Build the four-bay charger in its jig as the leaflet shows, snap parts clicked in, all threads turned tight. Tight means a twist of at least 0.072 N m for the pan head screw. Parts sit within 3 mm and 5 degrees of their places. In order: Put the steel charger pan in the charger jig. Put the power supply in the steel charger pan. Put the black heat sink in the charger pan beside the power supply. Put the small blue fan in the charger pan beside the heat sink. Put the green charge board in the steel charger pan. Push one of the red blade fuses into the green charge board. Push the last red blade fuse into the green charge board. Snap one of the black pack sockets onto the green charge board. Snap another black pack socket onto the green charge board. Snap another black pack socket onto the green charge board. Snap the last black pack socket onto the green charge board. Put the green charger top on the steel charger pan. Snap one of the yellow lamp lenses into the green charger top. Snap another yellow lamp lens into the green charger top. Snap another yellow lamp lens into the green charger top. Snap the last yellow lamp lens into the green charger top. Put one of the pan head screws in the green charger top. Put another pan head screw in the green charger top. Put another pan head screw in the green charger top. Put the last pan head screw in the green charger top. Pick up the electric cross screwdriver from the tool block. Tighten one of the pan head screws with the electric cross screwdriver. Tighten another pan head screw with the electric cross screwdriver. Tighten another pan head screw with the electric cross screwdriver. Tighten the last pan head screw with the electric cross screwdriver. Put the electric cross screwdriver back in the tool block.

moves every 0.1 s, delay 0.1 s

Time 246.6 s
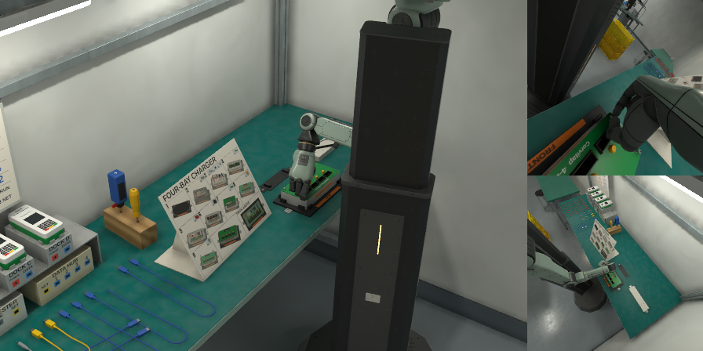C532 R541846761494600499474498403000t523543629i525563630m508554575r486552568e609775735

hold
R499499499t501509496
hold
R500501500
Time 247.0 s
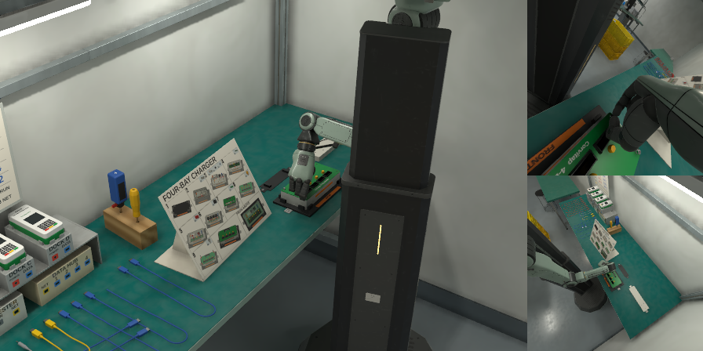C532 R540846761494600499474497403000t523543629i525563631m508554575r486552568e609775735

R500502500
R500503500
hold
R499502500
R499501502
hold
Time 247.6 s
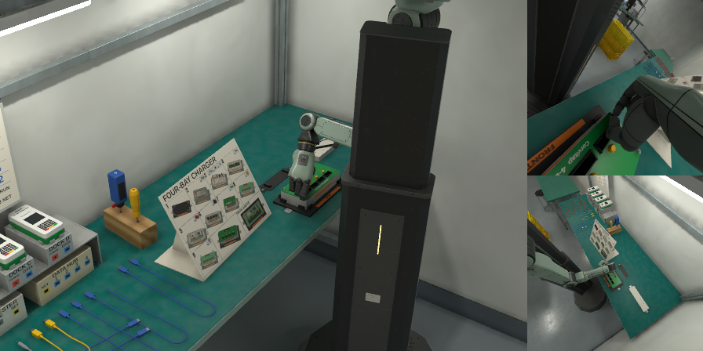C532 R540846761494600499474497403000t523543629i525564630m508554575r486552568e609775735

R500500502
hold
hold
R500501501
R500502501
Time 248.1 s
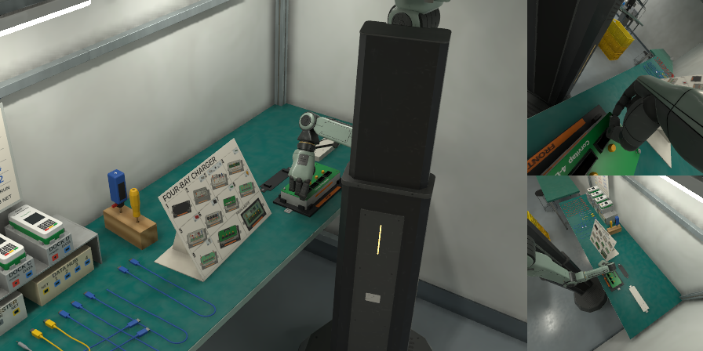C532 R540846761494600499474497403000t523544629i525564631m508554575r486552568e609775735

R500502500
R500503501
R500502502
R502501502
R501501501
R500501500
R500502500
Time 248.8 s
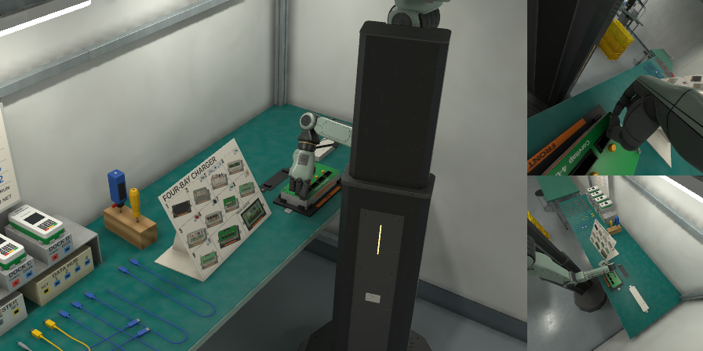C532 R541846761494600499474497403000t523544629i525565631m508554575r486552568e609775735

R500503500
hold
hold
R502501500
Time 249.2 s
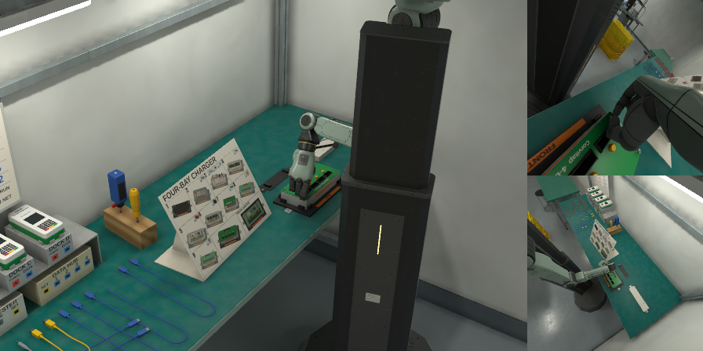C532 R541846761494600499474497403000t523544629i525565630m508554575r486552568e609775735

R503501500
R503501499
R503500499
R501500499
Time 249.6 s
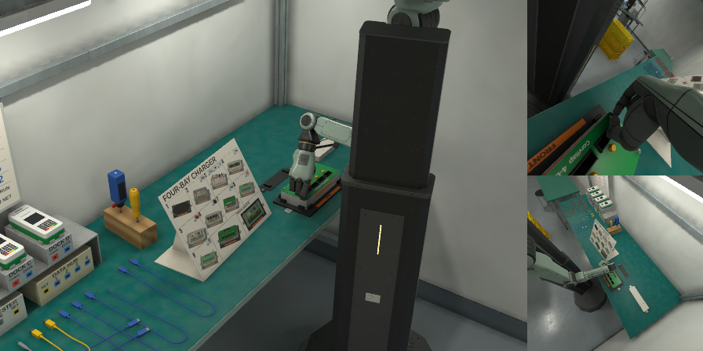C532 R541846761494600499474498403000t522544629i525565631m508554575r486552568e609775735

R501501499
R500502499
R500503499
hold
R501502499
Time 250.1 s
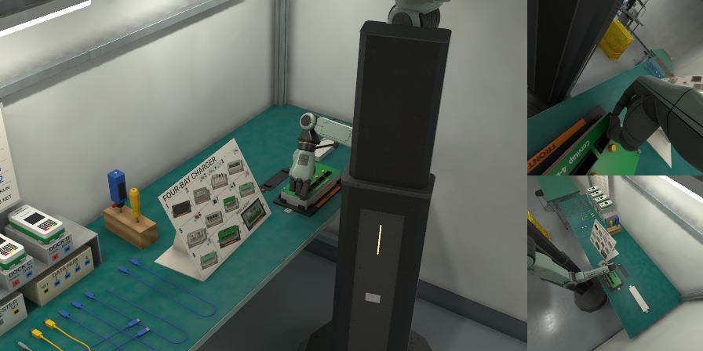C532 R541846761494600499474498403000t523544629i525564631m508554575r486552568e609775735

R501501497
R502501497
R502500497
R501500497
R500500498
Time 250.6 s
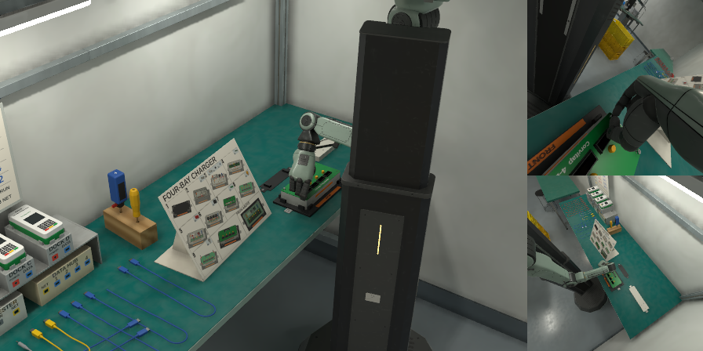C532 R541846761494600499474498403000t522543629i525563631m508554575r486552568e609775734

R500501498
R499502499
R499503499
hold
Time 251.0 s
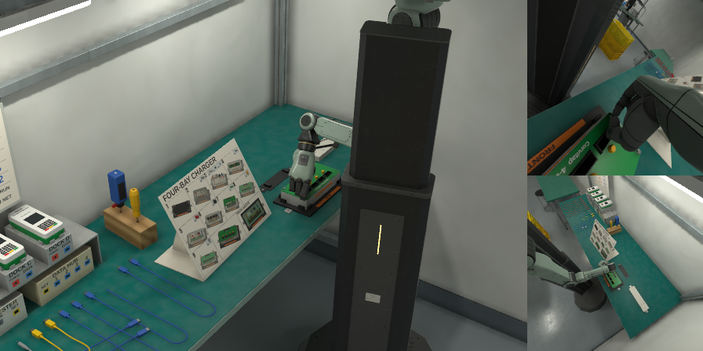C532 R541846761494600499474497403000t523543629i525563630m508554575r486552568e609775735

R500502498
R499501498
R499501499
R499501500
R499502500
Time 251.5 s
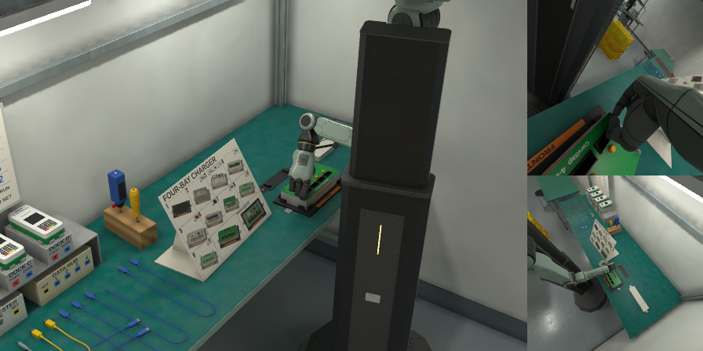C532 R541846761494600499474497403000t523543629i525563630m508554575r486552568e609775735

hold
R499503500
R498502500
R498501499
R499501499
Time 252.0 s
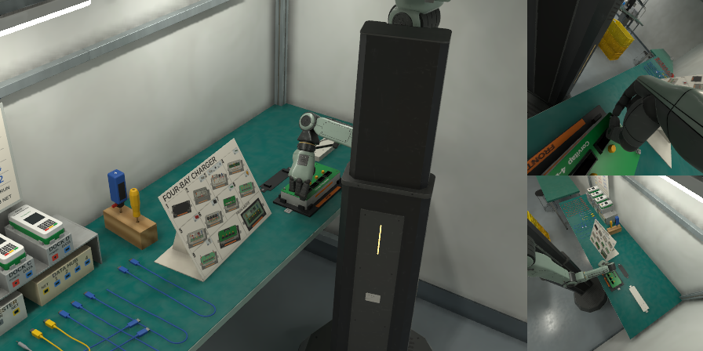C532 R540846761494600499474498403000t523543629i525563630m508554575r486552568e609775735

R500501500
R500502500
hold
R500503500
R499502499
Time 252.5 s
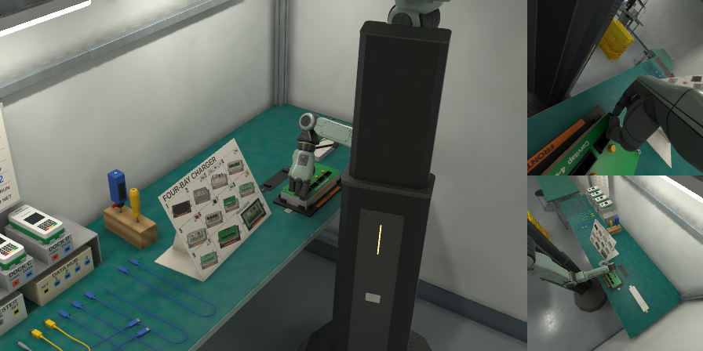C532 R540846761494600499474498403000t523543629i525564630m508554575r486552568e609775735

R498501500
R499501501
hold
R500502500
hold
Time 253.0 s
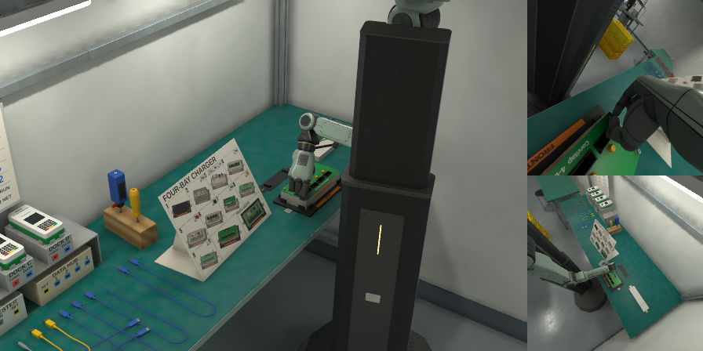C532 R540846761494600499474497403000t523543629i525564630m508554575r486552568e609775735

R500503500
R499502501
R498501502
hold
R499500502
R499499502
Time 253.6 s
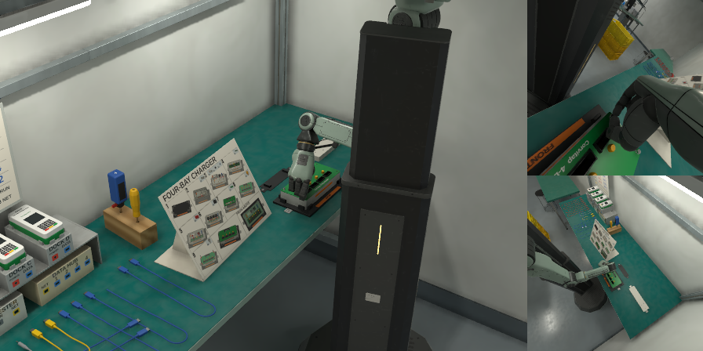C532 R540846761494600499474497403000t523544629i525564630m508554575r486552568e609775735

R499500502
R500501501
R500502500
R500503500
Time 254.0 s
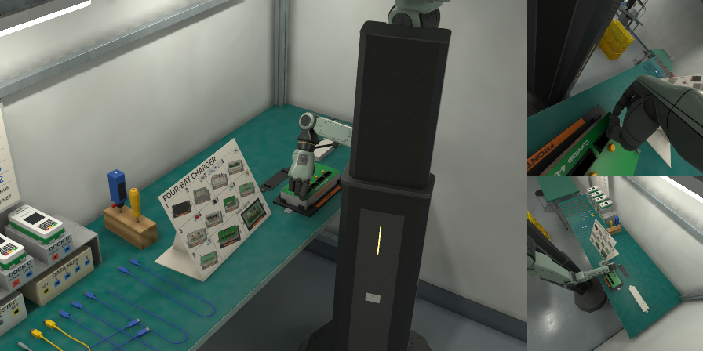C532 R540846761494600499474497403000t523544629i525564631m508554575r486552568e609775735

R499503501
R500502502
R501501502
hold
R500501501
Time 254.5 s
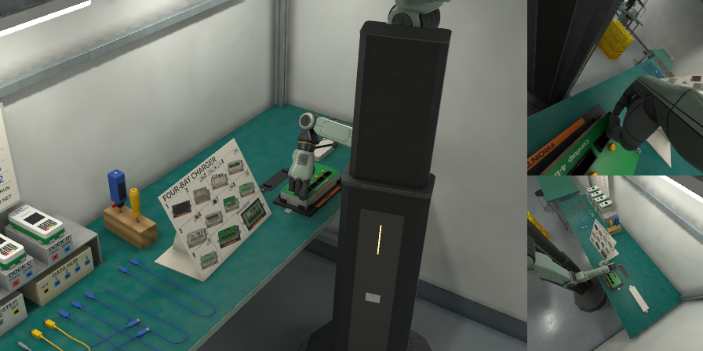C532 R540846761494600499474497403000t523545629i525565631m508554575r486552568e608775735

R500502500
hold
R500503500
hold
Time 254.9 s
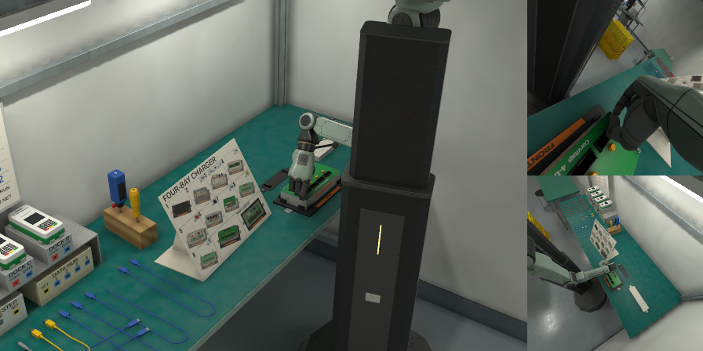C532 R540846761494600499474497403000t523544628i525565631m508554575r486552568e608775735

R500503501
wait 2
R499500501501500497500t500504498i500496499
R499499501502500494500t500500501i500499500
R499499501501499495500t500499500i500501500
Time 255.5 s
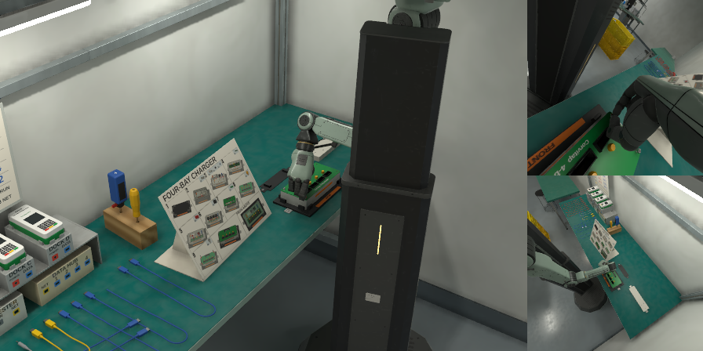C532 R540846761498600500474500403000t523545629i525565631m508554575r486552568e607775736

hold
R500499500500500500500t500498499i500502499
R500498500t500498500
R501490501500501500500t500495500i499507500m500499503r500499503
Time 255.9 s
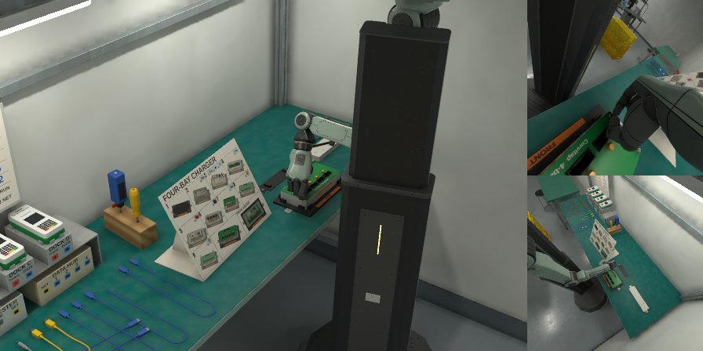C532 R540845762500600501475501403000t523543628i525567631m508554575r486552568e607775736

R502482506500503500500t500491501i499510500m500499507r500497507
R505480520500511500500t500491502i499510500r500497508
R509484535500519500500t499495500m500500507r500498508
R513491547500525500500m499500507
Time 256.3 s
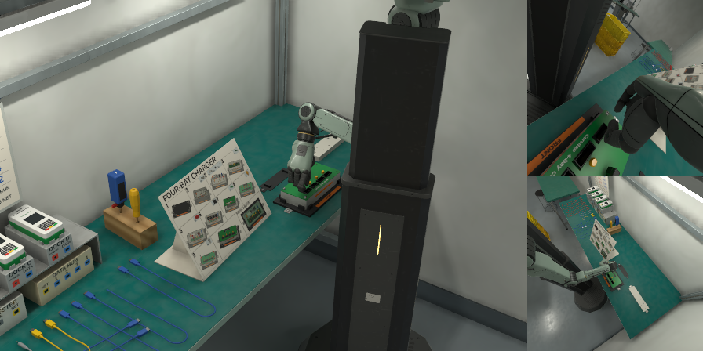C532 R542837770499600501459500409012t523534630i524577631m508553583r486549576e608775737

R516498555500529500500m499500506r500500503
R516501559500532499500m500499504r500500502
R516500561501533499500m500500502
R516500562501533499500m500500501
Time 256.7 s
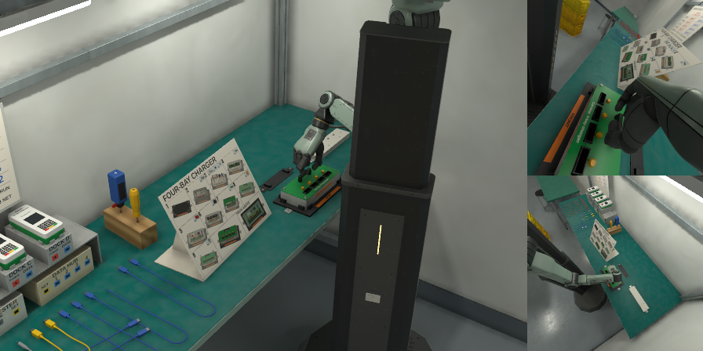C532 R549837795500600499422499437012t522534629i524578631m508552589r486548579e607774742

R517500562501533499500
R517500561501533499500
R516500561502533500500
R516500561502533499500
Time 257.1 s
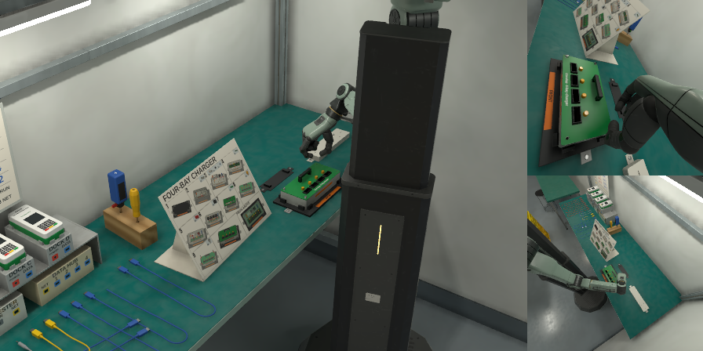C532 R556837823500600499401499483012t522534629i524578631m508553589r486548580e607773751

R517500561501533499500
R516500562501533500500
R516500562502533500500
R517501562502533499500
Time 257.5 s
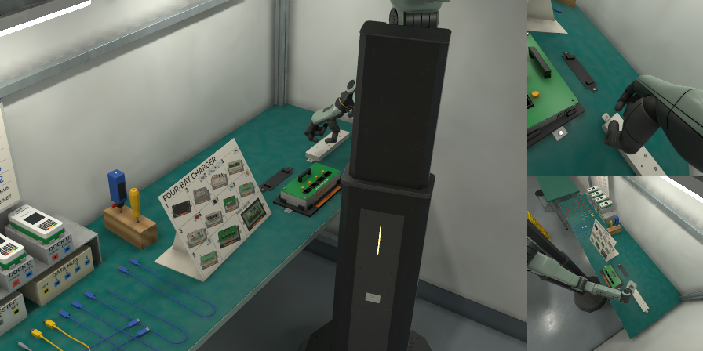C532 R563837850500600498406500533012t522534629i524578631m508553589r486548580e608771761

R516501561502533499500
R515507559502532499500
R514515556502530499500
R510524542502522499500
